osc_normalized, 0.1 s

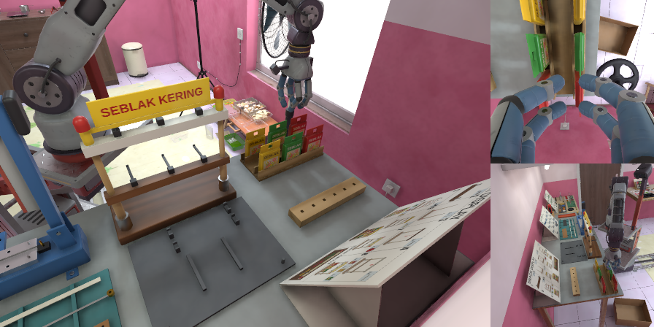R 844 310 184, 1 0 -100, -76 64 0, 16, tips 18 -16 147, 18 16 147, -18 15 146, -18 -15 146. Base. Camera 946 -460 572, -24 73 -64, 95 32 1

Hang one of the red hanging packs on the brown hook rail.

[0.035, 0.078, -0.062, -0.005, 0.004, 0.000, 0.74, 0.000, 0.000, 0.000, 0.000, 0.000, 0.000, 0.000, 0.000, 0.000, 0.000, 0.000, 0.000, 0.000, 0.000, 0.000]
